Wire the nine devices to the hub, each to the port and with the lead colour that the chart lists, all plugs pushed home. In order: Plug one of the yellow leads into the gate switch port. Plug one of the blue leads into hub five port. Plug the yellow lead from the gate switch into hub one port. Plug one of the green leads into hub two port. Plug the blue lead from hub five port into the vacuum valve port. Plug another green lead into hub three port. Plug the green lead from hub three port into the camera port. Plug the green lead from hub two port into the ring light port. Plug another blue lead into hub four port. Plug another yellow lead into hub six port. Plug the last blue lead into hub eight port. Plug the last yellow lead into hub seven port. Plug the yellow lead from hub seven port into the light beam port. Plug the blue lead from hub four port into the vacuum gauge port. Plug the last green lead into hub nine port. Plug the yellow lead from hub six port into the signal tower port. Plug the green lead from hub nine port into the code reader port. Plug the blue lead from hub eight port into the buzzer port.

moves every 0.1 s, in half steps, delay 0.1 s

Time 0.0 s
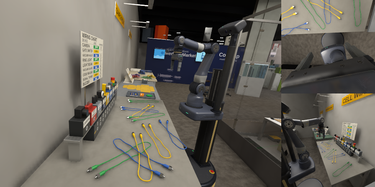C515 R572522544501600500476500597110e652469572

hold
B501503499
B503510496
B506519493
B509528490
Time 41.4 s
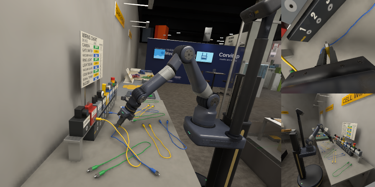C515 R472604436452588502539519590013e559492454

R472498485494456501500
R462506486496462498500
R452512487496466498500
R449518495496478500500
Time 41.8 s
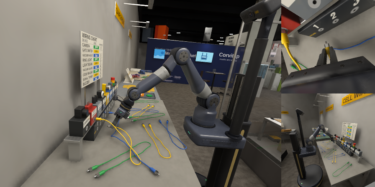C515 R465605433455588484509523597013e554495458

R454520501498490500500
R474512501
R494502501
hold
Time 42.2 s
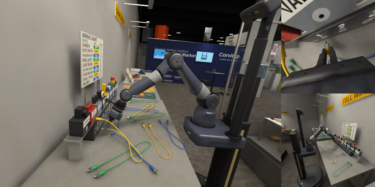C515 R456608432456587479502524597013e547502459

hold
hold
hold
R498498500
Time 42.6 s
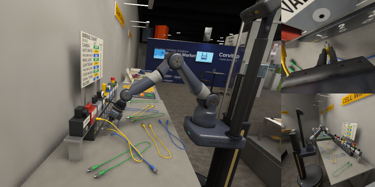C515 R457608432456587479502524597013e547502459

R494498499500500498500
R492498499
R494498501
R492496501
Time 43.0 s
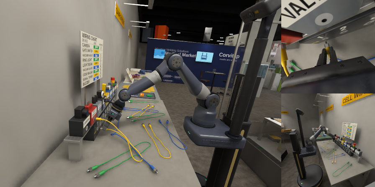C515 R455608432457588479502524597012e546503459

R490496501
R488496503
R486496503500500502500
R486496501
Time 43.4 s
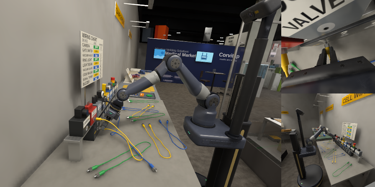C515 R453608432457588479503524597013e545505459

R484494502
R484492502
R484492502499500506500
R486492501
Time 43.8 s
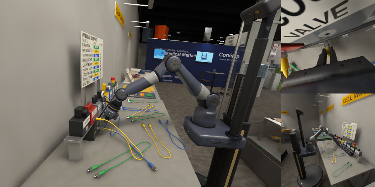C515 R451608432458588479503524597013e544506459

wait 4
R488492501
R486490501
R484490502
R482490502499502508500
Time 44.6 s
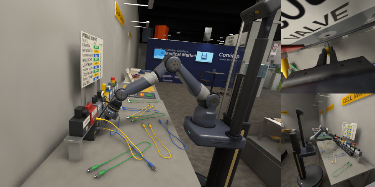C515 R451608432458588479502524597012e544507459

hold
hold
hold
hold
